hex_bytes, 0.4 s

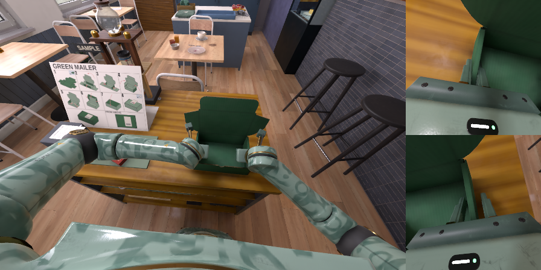R 191 523 297, 10 82 57, 99 -5 -10, 34. L -28 512 317, 6 81 58, 99 1 -11, 9. Base. Head 6 53. Camera 1347, 0 80 61, 100 0 0

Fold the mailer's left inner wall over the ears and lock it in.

800800800800800800B0E7648018D87F87F67FDEB7800800800800800
